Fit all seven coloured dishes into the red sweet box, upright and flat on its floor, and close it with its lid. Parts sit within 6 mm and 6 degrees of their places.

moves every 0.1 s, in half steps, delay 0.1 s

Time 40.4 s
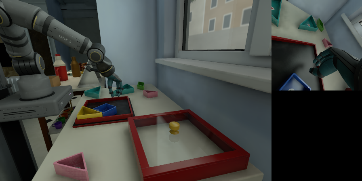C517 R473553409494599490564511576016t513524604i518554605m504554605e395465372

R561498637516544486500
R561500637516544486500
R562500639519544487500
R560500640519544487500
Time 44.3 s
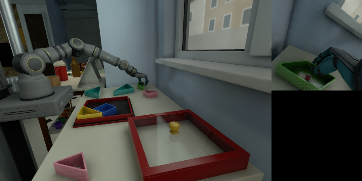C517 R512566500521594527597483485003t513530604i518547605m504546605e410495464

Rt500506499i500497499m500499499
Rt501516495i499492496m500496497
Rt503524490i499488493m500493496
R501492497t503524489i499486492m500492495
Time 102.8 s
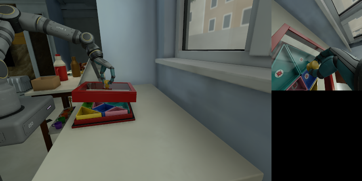C517 R463537410490599486593504464022t513521604i517556605m503554605e369465408

hold
R499500498498500501500
R499502498496498501500
R499510498492498501500
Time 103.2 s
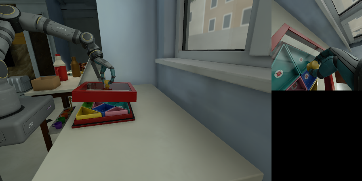C517 R463537410490598486593504464022t513521604i517556605m503554605e370465408

R499520498492498501500
R499532496492498501500
R498538494
R497534491
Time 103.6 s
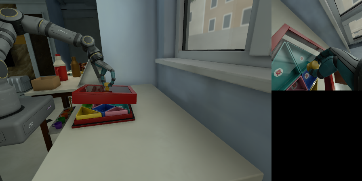C517 R463541409490598481594503465022t513521604i517556605m503554605e370467410

R493526486
R489514481
R485506478
R486504480502500499500
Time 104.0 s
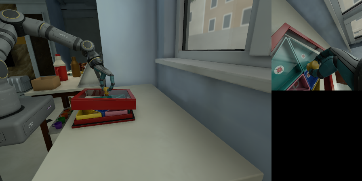C517 R462546408490598481594503466022t513521604i517556605m503554605e370468411

R489508483505500496500
R492516484511500494500
R492522484516500490500
R490528484517500489500
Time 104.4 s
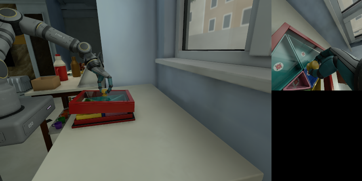C517 R460548405492598484594502466022t513521604i517556605m503554605e368467410

R490530484517500487500
R493526488513500489500
R497520492510500492500
R499512498
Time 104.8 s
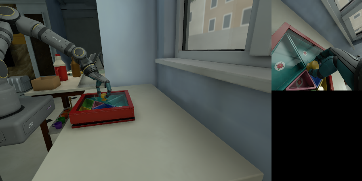C517 R459553403498600492594499466022t513520604i517556605m503554605e367465409

R503508501504500499500
hold
hold
hold
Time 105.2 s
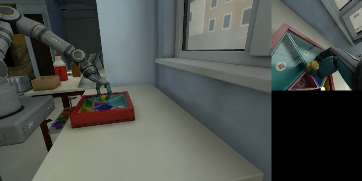C517 R459555404500600494594498466022t512520604i517556605m503554605e368466409

hold
R501502497t500510498i500493498m500497499
Rt501500500i500499500m500499500
Rt500499500i500501500m500501500
R499500498t500499500i500502500m500502500
R500498500t500499500i500502500m500503500
R502496499t500498500i500502500m500503500
R502494499i500502500
R501494497t500499500i500501500m500503500
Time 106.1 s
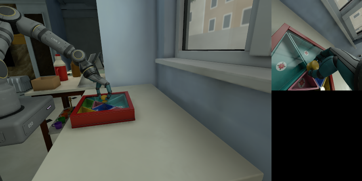C517 R459555404500600495594498466028t513518605i518560605m503558605e368466409

R501488497t500501500
R499476496t500499500i500502500m500504500
R495452493t500493500i500508500m500508500
R488426490t500488500i500513500m500513500
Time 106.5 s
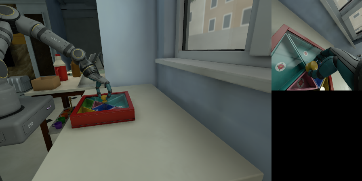C517 R459553403500600495594498466031t513517605i518561605m503561605e367465408

R484408485t500488500i500512500m500512500
R481402483
R486418486
R492440490
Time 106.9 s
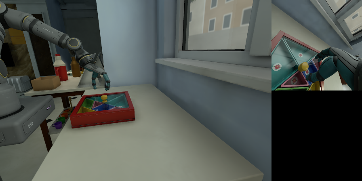C517 R457540402500600495594498466057t512505605i518574605m503574605e361461402

R498464494
hold
hold
hold
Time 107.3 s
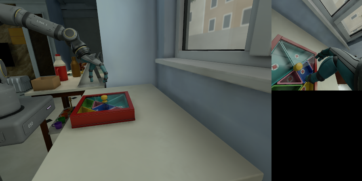C517 R456532401500600495594498466059t512503605i518575605m503575605e357459399

R502500499
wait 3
R504500501
hold
hold
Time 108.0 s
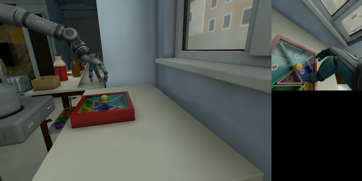C517 R456532401500600494594498466059t512503605i518575605m503575605e357459399

hold
hold
hold
hold
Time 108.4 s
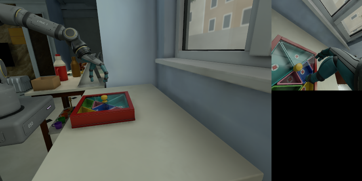C517 R456532401500600494594498466059t512503605i518575605m503575605e358459399

hold
hold
hold
hold
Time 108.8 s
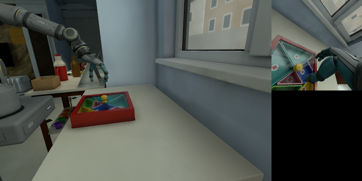C517 R456532401500600495594498466059t512503605i518575605m503575605e358459399

done
